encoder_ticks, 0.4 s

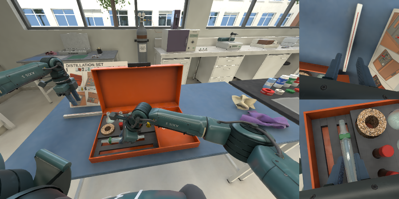R joints 75 -10 -91 81 -98 59 148, 332 250 38, -11 50 -86, 87 47 16, 23. L joints 114 83 -112 76 -83 91 -70, 406 579 123, 4 -8 -100, 89 46 0, 33. Torso joints 377. Base. Head 20 36. Camera 112 30 471, 76 28 -59, 34 -94 0
2902,1932,1016,2966,932,2724,3736,23,3344,2996,772,2913,1103,3078,1247,33,377,0,0,2048,2274,2458

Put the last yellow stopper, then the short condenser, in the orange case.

2896,1932,1011,2963,929,2720,3733,18,3344,2996,772,2913,1103,3078,1247,33,377,0,0,2048,2274,2458
